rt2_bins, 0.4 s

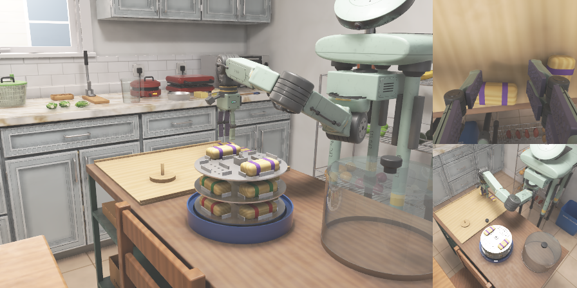R 512 -287 96, 0 0 -100, -13 -99 0, 54. Base. Camera 1287 826 417, -53 -81 -26, -84 55 0

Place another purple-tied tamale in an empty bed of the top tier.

0 98 72 112 130 127 124 141 128 128 128
